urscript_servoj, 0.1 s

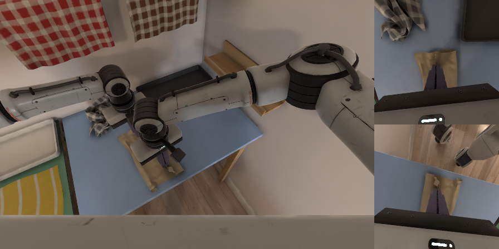R joints 83 -3 -109 90 82 -72 59, 348 78 40, 0 0 -100, -59 81 0, 2. L joints 67 39 -86 96 69 -82 -85, 466 186 37, 3 2 -100, 61 -79 0, 2. Torso joints 376. Base. Head 0 56. Camera 141 0 573, 56 0 -83, 0 -100 0
servoj([1.4414, -0.0513, -1.8959, 1.5716, 1.4344, -1.2578, 1.0345]) # right
rq_move(251) # right
servoj([1.1779, 0.6790, -1.5002, 1.6739, 1.2113, -1.4310, -1.4766]) # left
rq_move(252) # left
set_torso([0.376])
set_base([0.000, 0.000, 0.0000])
set_head([0.0004, 0.9758])

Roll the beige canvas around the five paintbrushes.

servoj([1.4385, -0.0552, -1.8973, 1.5696, 1.4323, -1.2567, 1.0368]) # right
rq_move(252) # right
servoj([1.1690, 0.6753, -1.5036, 1.6653, 1.2033, -1.4215, -1.4781]) # left
rq_move(255) # left
set_base([0.000, 0.000, -0.0002])
